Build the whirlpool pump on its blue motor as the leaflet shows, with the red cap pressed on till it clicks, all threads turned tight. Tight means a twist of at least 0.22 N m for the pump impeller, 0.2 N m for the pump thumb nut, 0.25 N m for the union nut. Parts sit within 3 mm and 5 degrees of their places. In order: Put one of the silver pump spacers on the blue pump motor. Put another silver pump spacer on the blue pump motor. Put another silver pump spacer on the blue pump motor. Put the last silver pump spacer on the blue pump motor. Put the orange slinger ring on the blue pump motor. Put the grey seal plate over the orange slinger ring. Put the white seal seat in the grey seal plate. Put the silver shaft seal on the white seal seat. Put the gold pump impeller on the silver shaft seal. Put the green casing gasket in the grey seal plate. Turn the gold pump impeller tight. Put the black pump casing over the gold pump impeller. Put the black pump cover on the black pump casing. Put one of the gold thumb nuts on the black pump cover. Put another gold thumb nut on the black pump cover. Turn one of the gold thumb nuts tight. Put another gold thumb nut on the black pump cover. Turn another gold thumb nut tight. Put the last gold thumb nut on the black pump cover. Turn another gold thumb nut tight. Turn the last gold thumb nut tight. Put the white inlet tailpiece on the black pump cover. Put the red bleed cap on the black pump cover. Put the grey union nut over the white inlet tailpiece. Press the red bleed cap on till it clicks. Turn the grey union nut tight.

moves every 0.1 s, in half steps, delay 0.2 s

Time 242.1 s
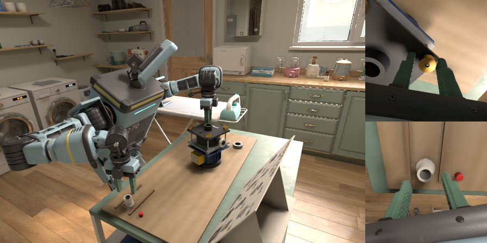C522 R443634419500600500597500474048e367585412 L527607510500600500515500599034e536567585

L502498500498382498500e493476507
L500500502500382498500
L500500500500382500500
L500500500500382500500e492478503
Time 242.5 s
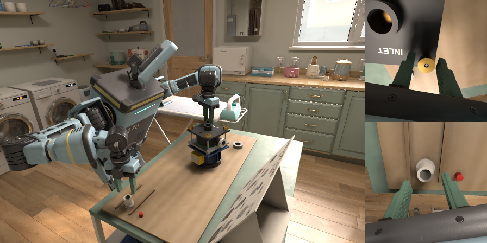C522 R443634419500600500597500475048e367586412 L527607510500600500432500573034e534562586

L500500500500384500500
L500500500500384498500e490476503
L500502500500382498500
L500498500500382498500e488474503
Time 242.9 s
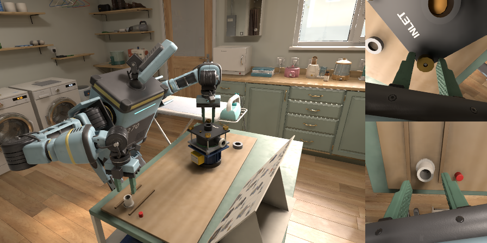C522 R443635419500600500597500474048e367585412 L527607510500600500400500493034e533558586

L500498500498382500500
L500500500498382500500e486474503
L500500500500382498500
L500498500500382498500e484472500
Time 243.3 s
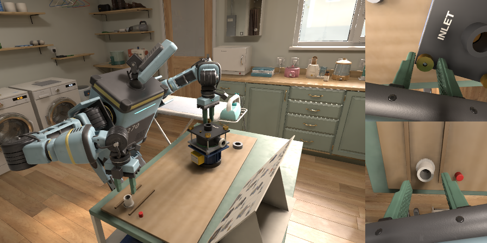C522 R443635419500600500597500475048e367585412 L527607510500600500444500417034e530552587

L500498500498382500500
L500500500498384500500e482470500
L500502500500384498500
L500500500500382498500
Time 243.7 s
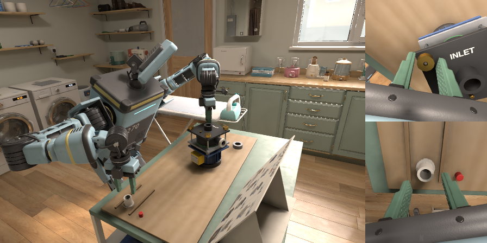C522 R443634419500600500597500475048e367585412 L527607510500600500530500405034e526546587

L500500500500384500477e477470496
L500500500500424500500
L500498500500476498500e502502502
L498500500500536500500e531542509
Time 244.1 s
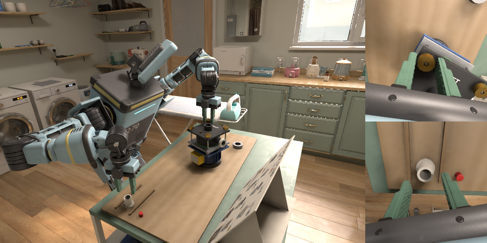C522 R443634419500600500597500475048e367585412 L527607510500600500588500453025e522540585

L500500500500586502500
L500500500500610502500
L500500500500616500500
L500500500500616502500
